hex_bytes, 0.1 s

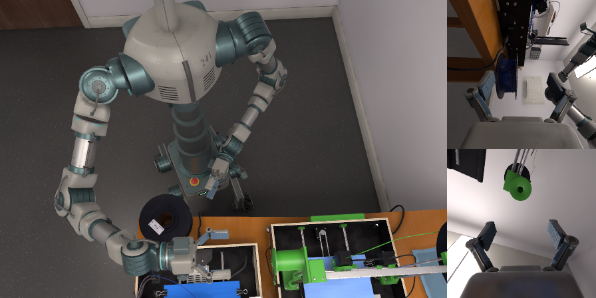R 8 830 109, 100 0 4, -4 43 90, 95. L -64 1195 365, -40 -1 -92, 1 -100 0, 96. Base. Camera 2009, -1 91 42, 100 1 0

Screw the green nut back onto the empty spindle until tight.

7E58067CA7F47F47A103280080080080080080000E800800800
